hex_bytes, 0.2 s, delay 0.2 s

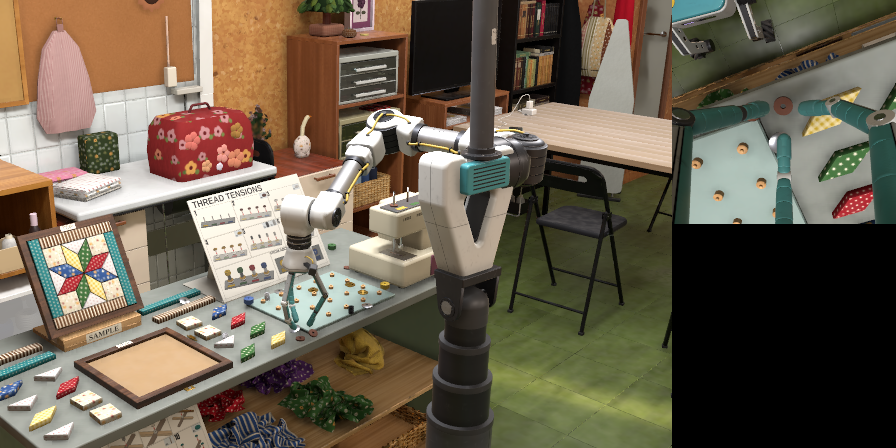R -81 908 1910, 0 100 0, -100 0 7, 33, tips 0 -23 199, 20 12 200, -20 12 199. Base. Camera 1717, 0 32 95, 100 -1 0

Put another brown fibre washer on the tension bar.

8048037FB800800800CF1800800800800800800800800800800800800
